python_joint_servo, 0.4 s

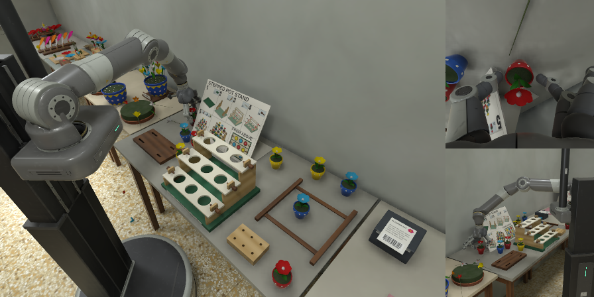R joints -65 82 24 51 -58 62 -6, 278 683 61, 16 -2 -99, 9 100 0, 68, tips 0 -47 176, 30 125 157, 0 45 178, -30 125 157. Torso joints 927. Base. Camera 583 -584 856, -9 77 -63, 100 7 -6
arm.servo_j([-1.139, 1.429, 0.411, 0.898, -1.019, 1.082, -0.098])
arm.gripper.move(0.068)
arm.move_thumb(0.000, -0.047, 0.176)
arm.move_index(0.030, 0.125, 0.157)
arm.move_middle(0.000, 0.045, 0.178)
arm.move_ring(-0.030, 0.125, 0.157)
torso.move(0.927)
base.move(0.000, 0.000, 0.000)

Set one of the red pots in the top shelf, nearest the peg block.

arm.servo_j([-1.137, 1.424, 0.411, 0.909, -1.020, 1.074, -0.091])
arm.gripper.move(0.059)
arm.move_thumb(0.000, -0.039, 0.176)
arm.move_index(0.030, 0.124, 0.156)
arm.move_middle(0.000, 0.037, 0.178)
arm.move_ring(-0.030, 0.125, 0.156)
